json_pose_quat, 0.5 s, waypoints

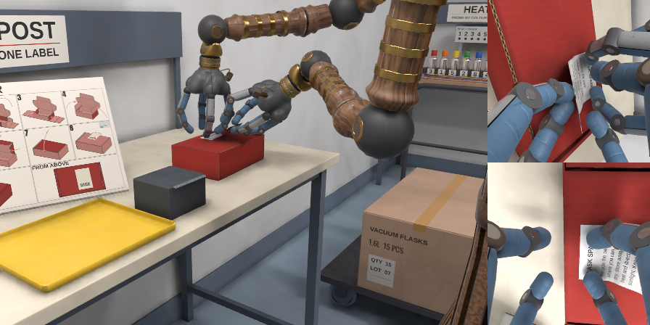R 750 -26 948, 12 1 -99, -72 69 -8, 58, tips 0 -40 179, 39 0 178, 0 38 179, -40 0 179. L 638 -29 962, 74 21 -64, 44 56 70, 33, tips 0 45 179, 8 3 178, -3 -8 177, -44 0 179. Base. Camera -103 1083 1264, 52 -80 -29, -84 -54 0
{"right": {"position": [0.750, -0.026, 0.948], "rotation": [0.055, -0.396, 0.916, -0.019], "gripper": 0.058, "thumb": [0.000, -0.040, 0.179], "index": [0.039, 0.000, 0.178], "middle": [0.000, 0.038, 0.179], "ring": [-0.040, 0.000, 0.179]}, "left": {"position": [0.638, -0.029, 0.962], "rotation": [0.325, 0.377, 0.823, 0.274], "gripper": 0.033, "thumb": [0.000, 0.045, 0.179], "index": [0.008, 0.003, 0.178], "middle": [-0.003, -0.008, 0.177], "ring": [-0.044, 0.000, 0.179]}, "base": [0.000, 0.000, 0.000]}

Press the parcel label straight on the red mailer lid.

{"right": {"position": [0.750, -0.027, 0.941], "rotation": [0.060, -0.396, 0.916, -0.023], "gripper": 0.062, "index": [0.043, 0.001, 0.180], "middle": [0.001, 0.041, 0.180]}, "left": {"position": [0.631, -0.029, 0.957], "rotation": [0.279, 0.397, 0.830, 0.275], "gripper": 0.018, "index": [0.002, 0.000, 0.175], "middle": [-0.001, -0.004, 0.174], "ring": [-0.047, 0.000, 0.179]}}
